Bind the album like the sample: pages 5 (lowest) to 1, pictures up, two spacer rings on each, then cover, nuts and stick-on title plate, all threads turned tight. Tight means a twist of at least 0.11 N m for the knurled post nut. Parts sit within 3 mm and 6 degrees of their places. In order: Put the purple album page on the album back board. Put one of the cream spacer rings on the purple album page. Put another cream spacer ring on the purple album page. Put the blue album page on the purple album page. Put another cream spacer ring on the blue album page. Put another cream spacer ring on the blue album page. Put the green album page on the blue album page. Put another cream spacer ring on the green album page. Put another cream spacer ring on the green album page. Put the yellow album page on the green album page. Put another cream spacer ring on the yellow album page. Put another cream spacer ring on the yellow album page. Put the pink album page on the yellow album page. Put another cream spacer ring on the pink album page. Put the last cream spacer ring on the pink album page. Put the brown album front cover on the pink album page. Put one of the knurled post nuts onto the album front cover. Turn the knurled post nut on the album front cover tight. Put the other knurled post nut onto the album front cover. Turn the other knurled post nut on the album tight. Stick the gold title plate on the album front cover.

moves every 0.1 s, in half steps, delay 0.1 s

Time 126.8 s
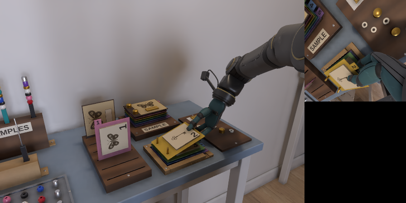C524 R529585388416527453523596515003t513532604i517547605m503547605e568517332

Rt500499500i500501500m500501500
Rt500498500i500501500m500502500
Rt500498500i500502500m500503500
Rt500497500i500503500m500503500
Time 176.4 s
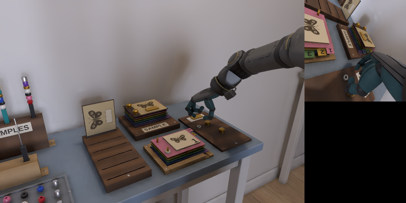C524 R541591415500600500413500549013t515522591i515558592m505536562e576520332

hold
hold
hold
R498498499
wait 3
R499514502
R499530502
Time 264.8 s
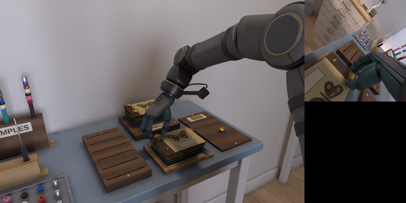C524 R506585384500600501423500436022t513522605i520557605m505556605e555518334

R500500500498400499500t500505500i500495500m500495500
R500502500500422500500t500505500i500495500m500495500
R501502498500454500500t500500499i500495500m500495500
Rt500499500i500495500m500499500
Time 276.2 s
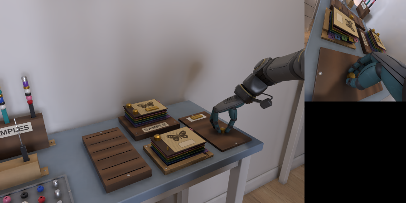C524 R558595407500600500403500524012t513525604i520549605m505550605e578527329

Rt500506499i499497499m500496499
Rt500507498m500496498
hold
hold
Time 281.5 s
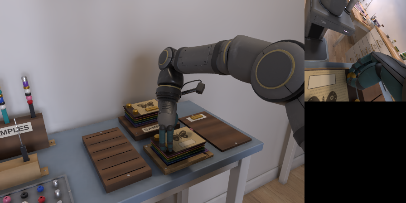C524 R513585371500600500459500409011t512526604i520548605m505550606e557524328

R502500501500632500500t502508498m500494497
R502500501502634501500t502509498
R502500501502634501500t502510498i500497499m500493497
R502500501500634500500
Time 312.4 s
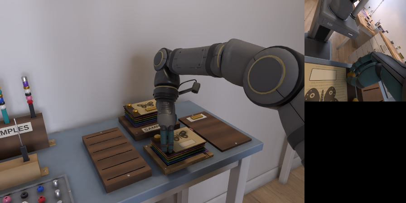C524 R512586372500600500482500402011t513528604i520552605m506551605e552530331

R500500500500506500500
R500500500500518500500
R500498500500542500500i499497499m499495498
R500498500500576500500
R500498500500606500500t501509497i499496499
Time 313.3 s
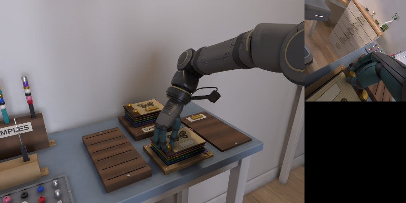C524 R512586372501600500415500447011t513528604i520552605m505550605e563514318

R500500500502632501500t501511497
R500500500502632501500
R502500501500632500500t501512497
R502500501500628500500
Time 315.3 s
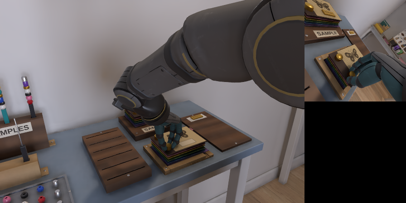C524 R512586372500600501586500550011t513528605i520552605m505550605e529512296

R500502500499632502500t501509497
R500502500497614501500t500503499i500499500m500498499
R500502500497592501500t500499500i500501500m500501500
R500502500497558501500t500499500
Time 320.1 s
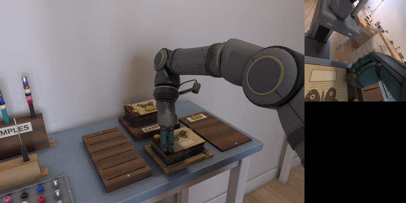C524 R512586372500600500481500402010t514528604i520550605m505551605e551529330

Ri499492497
Rt500517494
R500500500500504500500m499493497
R500500500500518500500
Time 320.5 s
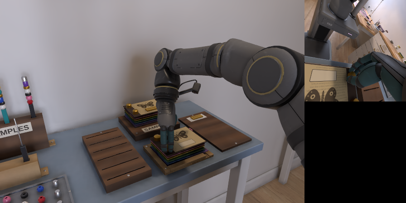C524 R512586372500600500481500402009t514528604i520550605m506551605e551529330

R500500500500540500500
R500500500500576500500
R500500500500606500500
R498500499500624500500
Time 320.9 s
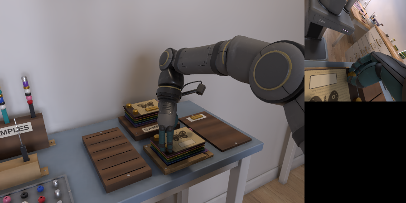C524 R512586372500600500456500410009t513528604i520549605m505551605e557523327

R498500499500632500500
R499500502500632500500
R499500502500634500500
R499500502500632500500
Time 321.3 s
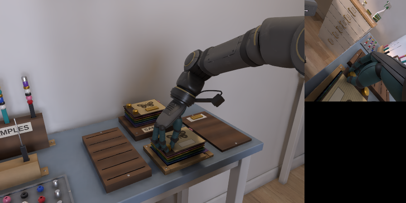C524 R512586371500600500407500464009t512528604i520549605m505551605e563510314

R499500502500634500500
R501500503500632500500
R501500503503628499500t503517494i498493498
R502500504503612499500
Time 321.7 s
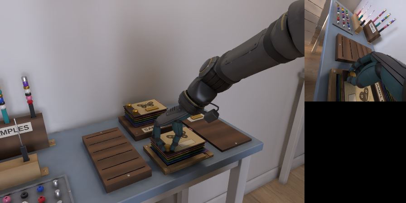C524 R512586371500600499411501546009t512529604i520549605m505552605e561502298

R501500503503596499500
R501500503500584500500
R501500503500578500500e475494469
R501500503500574500500
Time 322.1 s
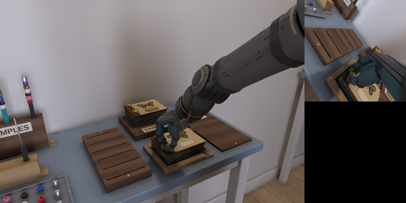C524 R512586371501600500442501581009t513529604i520550606m505552605e558500290

R501500503502574501500
R501500503502578501500e464502485
R501500503502592501500
R502500504501606498500
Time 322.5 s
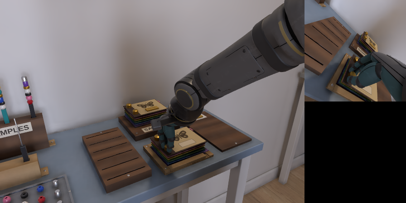C524 R512586371500600499480501598009t513529604i520550605m505552605e553500288

R502498504501620498500
R502498504501628498500
R503498502503634499500
R503500502501634498500
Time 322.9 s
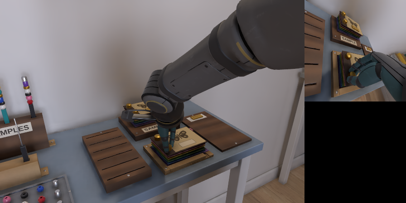C524 R512586372500600500545500589009t513529604i520549605m505552605e540504290

R503502499500634500500
R503502499500634500500
R503502499500634500500
R500502500500632500500t503513496i499494498m500493497
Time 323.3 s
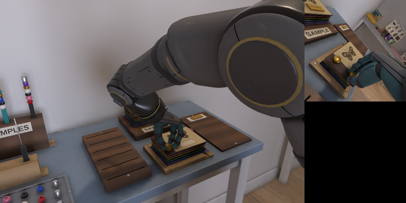C524 R512586372500600501594500533009t512529604i520549605m505552605e526515298

R500502500499614502500t502505499i500498499m500497499
R500502500499592502500t501500500i500501500m500500499
R501500498499556502500t501499500i500502500m500501500
R503500499499528502500t502498500i499502500m500502500
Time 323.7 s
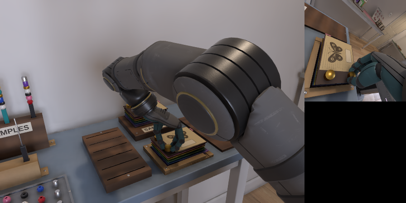C524 R512586372501600501596500471012t511527605i520550605m505553605e522526309

Rt502498500i499502500m500502500
Rt501495500i500506500m500505500
Rt501494500i500508500
Rt500496500i500505500
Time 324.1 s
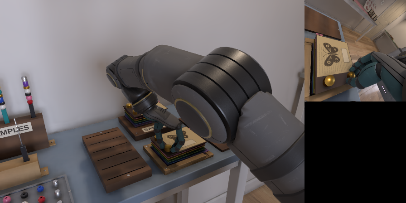C524 R512586372500600500593500464022t513522605i520556606m505557605e522526310

hold
hold
R500496500500486500500
R500496500500464500500
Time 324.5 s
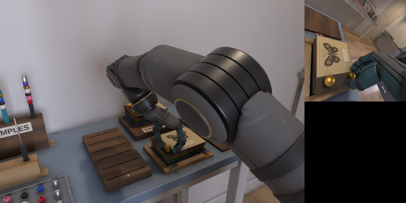C524 R512586372500600500593500464025t513521605i520558606m505558605e522526310

R500494500500428500500
R502496501500394500500
R502498501500370500500
R500498500500360500500
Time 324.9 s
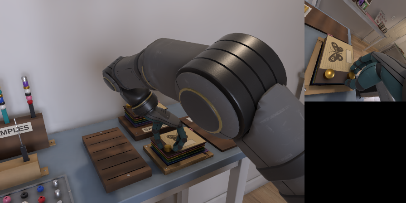C524 R513586372500600500599500515025t513520605i520558606m505558605e525517300

R500500500500358500500
R500500500500358500500
R500500500500358500500
R500500500500360500500
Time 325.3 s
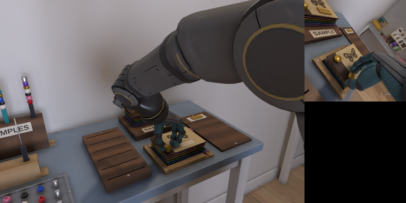C524 R512586372500600500557500582025t513520605i520558606m505558605e539505290

R500500500500368500500
R498500499500378500500
R500500500499392502500
R500498500500408500500
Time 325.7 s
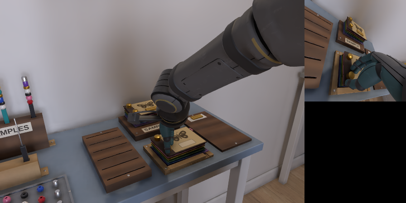C524 R512586371501600499488501599025t513520605i520558606m505558605e553500287

R502498504502420501500
R502498504502426501500e529500517
R502500504500424500500
R501498503500418500500e529506536
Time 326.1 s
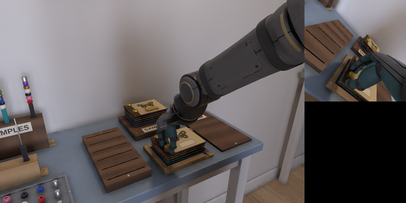C524 R512586371501600500452501588025t513520605i520558606m505558605e557500289

R499498502501410503500
R498498503501398503500
R499498502501382503500
R499498502499368502500
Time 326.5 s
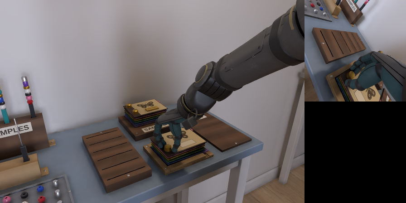C524 R512586371501600500415501552025t513520605i520558606m505558605e561502298

R501498503499360502500
R502500501499358502500
R502500501499358502500
R503502499500358500500t500507500i500494500m500495500
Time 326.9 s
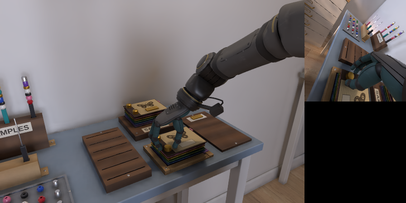C524 R512585372500600500403500476025t513520605i520558606m505558605e561511315

R502500501500358500500
R502502501500372500500t500507500i500494500m500495500
R502502501498402499500t500506500i500494500m500495500
R500502500498436499500t500500499m500495500
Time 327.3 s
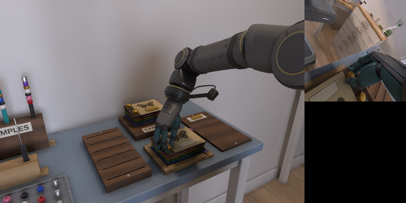C524 R512586372499600500448500415014t513526605i520553606m505553605e556524327

Ri500499499m500494500
R500500500500486500500t500509497i499495498m500498498
Rt501518495i499492497m500496497
Rt501518495
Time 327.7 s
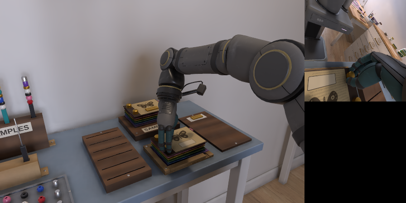C524 R512586372500600500467500406010t513528604i520551606m505550605e553527329

hold
Ri498492498m499495498
Rt501514495
hold
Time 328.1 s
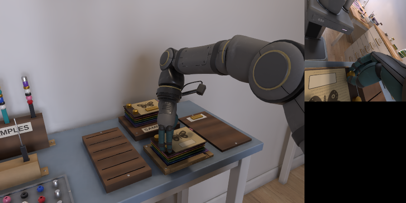C524 R512586372500600500467500406009t513529605i520551606m505550605e553527329

R501498498500510500500
R501498498500526500500
R501498498500540500500
R500498500500548500500
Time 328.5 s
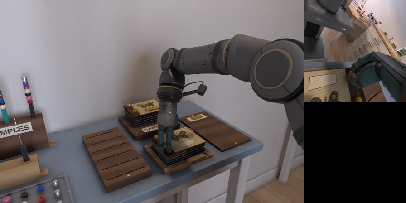C524 R512586372500600500460500408009t512529604i520551606m505550605e555525328

R500498500500550500500
R500500500500550500500t504515495
R500500500500550500500
R500500500500550500500
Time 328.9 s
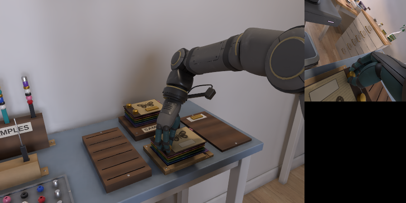C524 R512586372500600500436500423010t511529604i520551606m505551605e558520324

R500500500500550500500
R500500500500550500500
R500500500500550500500t506515495i498492497
R500500500500550500500
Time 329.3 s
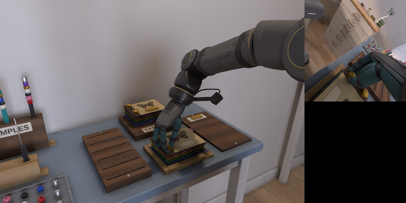C524 R512586372500600500417500444009t510529604i520550606m505551605e561515320

R500500500501550498500t507516495i498491497m500494497
R500500500501550498500i499492497
R500500500500550500500t508518494i499491497m500493497
R500500500500550500500t509520493i498490496m500492497
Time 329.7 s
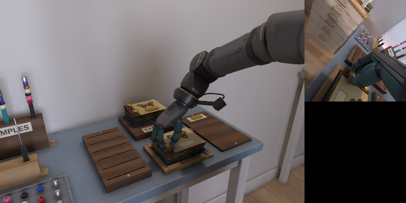C524 R512586372501600500405500470009t509529604i520550605m505550605e562510314

R500500500500550500500t509520492i497490496
R500500500500550500500i497489496
R500500500500548500500t510520493
R500500500502548501500
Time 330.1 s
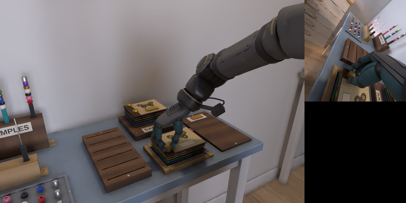C524 R513586372500600500400500498008t509530604i521550605m505550605e562506308

R498500499500550500500
R498500499500550500500t512520492m500492496
R497500501500550500500
R497500501500550500500
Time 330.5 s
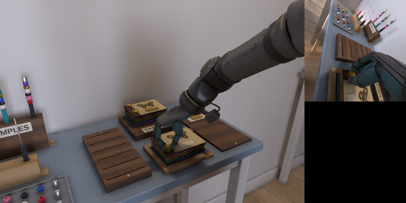C524 R513586372500600500404500526008t509530604i521550605m505550605e562503302

R497500501500550500500
R498500499500550500500t514520492
R498500499500550500500
R497500501500550500500i497488495
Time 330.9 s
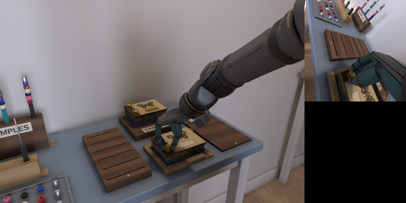C524 R513586372500600500415500552008t509530604i521550606m505550605e561501296

R499500502500540500500
hold
hold
R499500502501504498500
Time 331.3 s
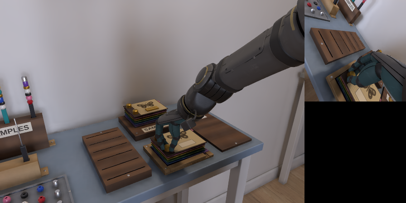C524 R512586371500600500427500569008t512529605i521549605m505551605e560501293

hold
hold
hold
Rt508515495i498493497m500494497
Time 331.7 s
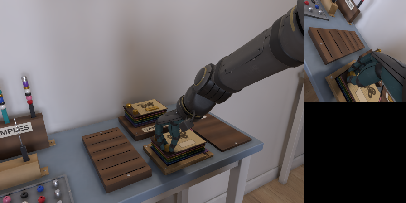C524 R512586371500600500428500569008t512529605i521549605m505551605e560500293

Rt502504499i499498499m500498499
Rt500499500i500501500m500501500
Rt500499500i500501500m500501500
Rt501498500i500502500m500502500
Rt501498500i500502500m500503500
Rt501493500i500506500m500506500
Rt501492499i500508500
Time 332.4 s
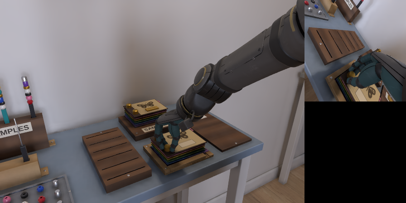C524 R512586372500600500428500570015t512526605i521552605m505554605e560500293

Rt501492499i499506500m500503500
Rt501496499i499502500
R502500501499496502500t501500500
R502498501500482500500t500502500
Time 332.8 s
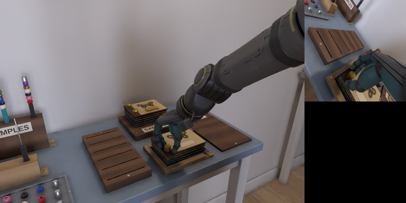C524 R512586371500600500428500569027t513518604i520558605m505558605e560500293

R501494503500462500500
R501494503500432500500
R499496502500406500500
R500498500499388502500
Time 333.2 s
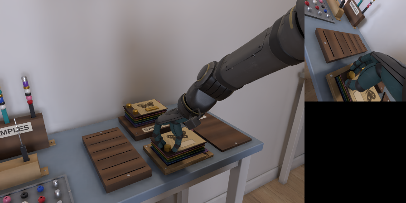C524 R512586372501600500413501550025t513520604i520558605m505558605e561502298

R502498501499382502500
R502500501499380502500
R502500501500380500500
R502500501500380500500
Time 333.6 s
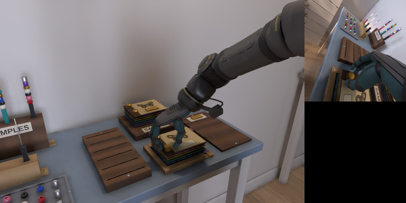C524 R512585372500600500403500477025t513520604i520558605m505558605e562509313

R500500500500380500500t500502500i500497500m500497500
R500500500498380499500t500504500i500496500m500495500
R500500500498386499500i500495500
R502502501498406499500t500503500i500495500m500495500
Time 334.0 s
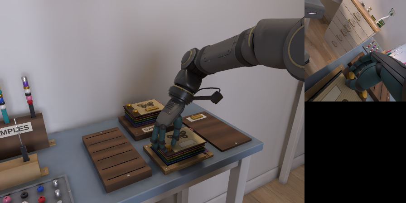C524 R512585372500600500433500426020t513522604i520555605m505555605e558521325

R502502501498432499500t500503500i500495500m500495500
R500502500500462500500i500495500m500495500
R500500500t500503501i500495500m500501500
Rt499500500i499499499m500499499
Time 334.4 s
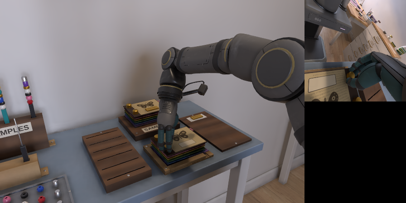C524 R512586372500600500466500406013t513525604i521550606m505551606e554527329

Rt500507498i499496498m500496498
Rt501512495i498494497m500492497
Rt501512496i499494498m500493497
Ri499494498
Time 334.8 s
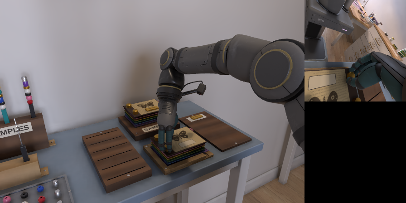C524 R512586372500600500467500406011t513527604i520549605m505550605e554527329

hold
R502498501500506500500
R502498501500520500500
R502500501500536500500
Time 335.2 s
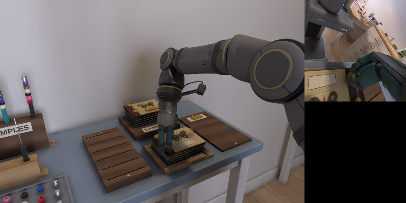C524 R512586372500600500464500407011t513526604i520549605m505550605e554526329

R500500500500546500500
R500500500500550500500t502513496i498493498m499493497
R500500500500550500500t503514496m499492497
R502498501500552500500t503513496i499494498m500493497
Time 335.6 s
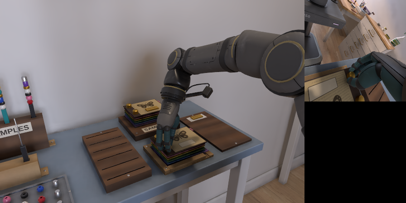C524 R512586372500600500443500418010t512527604i520548605m505550605e558521326

R502500501500552500500t503511497i499495499m500493498
R502500501500550500500t504513496i499494498m500493497
R500500500500550500500t505514495m499491496
R499500502500550500500t506516494i498493497m499490495
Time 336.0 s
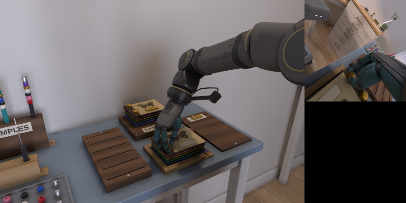C524 R512586371500600500422500438009t510528603i520548605m505551605e561516321

R499500502500552500500
R499500502500552500500t508516495
R501500503500552500500t510516495
R499500504500550500500
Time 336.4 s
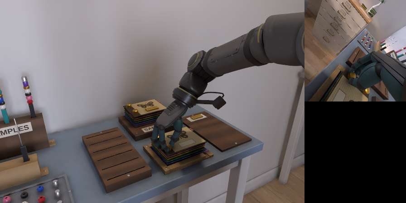C524 R512586371500600500407500462008t507528603i520546604m505551605e562511315

R499502504500550500500
R499502504501550498500t506517494m500487495
R499502504503552499500
R499502504503552499500
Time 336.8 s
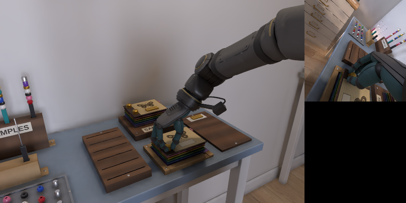C524 R512586371500600500400500494008t512528604i520545604m505551605e563507309

R499502504500552500500
R501502506500546500500
hold
R503502507500516500500
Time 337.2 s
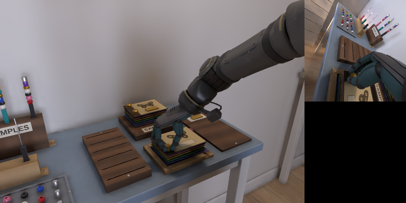C524 R512586371500600500402500518007t515529604i519545604m505551606e562504303

hold
Rt499513495i499497500
hold
Rt499511495i500498499m499489495
